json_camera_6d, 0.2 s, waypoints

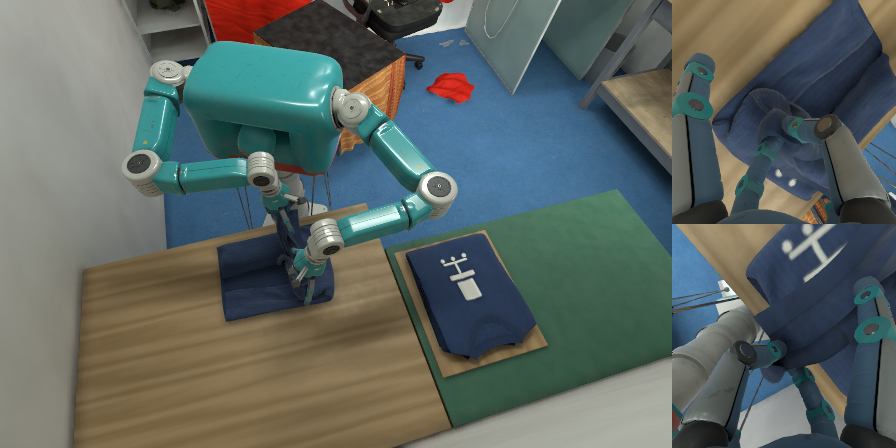R -156 -38 1137, 15 46 88, -92 39 -5, 0, tips 0 -6 122, 76 0 122, 0 8 121, -75 0 122. L -99 147 1051, -36 54 76, -89 5 -46, 0, tips 0 7 121, 75 0 122, 0 -6 122, -84 0 118. Base. Camera 1132, 0 -50 -86
{"right": {"position": [-0.156, -0.038, 1.137], "rotation": [0.365, 0.799, -0.478, -0.919, 0.391, -0.049], "gripper": 0.000, "thumb": [0.000, -0.006, 0.122], "index": [0.076, 0.000, 0.122], "middle": [0.000, 0.008, 0.121], "ring": [-0.075, 0.000, 0.122]}, "left": {"position": [-0.099, 0.147, 1.051], "rotation": [0.287, 0.839, -0.463, -0.886, 0.049, -0.461], "gripper": 0.000, "thumb": [0.000, 0.007, 0.121], "index": [0.075, 0.000, 0.122], "middle": [0.000, -0.006, 0.122], "ring": [-0.084, 0.000, 0.118]}, "base": [0.000, 0.000, 0.000]}

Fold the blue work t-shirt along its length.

{"right": {"position": [-0.154, -0.038, 1.138], "rotation": [0.358, 0.802, -0.478, -0.922, 0.385, -0.044], "gripper": 0.000, "thumb": [0.000, 0.024, 0.095], "index": [0.076, 0.000, 0.122], "middle": [0.000, -0.028, 0.084], "ring": [-0.075, 0.000, 0.122]}, "left": {"position": [-0.097, 0.148, 1.051], "rotation": [0.294, 0.838, -0.459, -0.884, 0.055, -0.465], "gripper": 0.000, "thumb": [0.000, -0.021, 0.097], "index": [0.075, 0.000, 0.122], "middle": [0.000, 0.031, 0.081], "ring": [-0.085, 0.000, 0.118]}, "base": [0.001, 0.000, 0.006]}
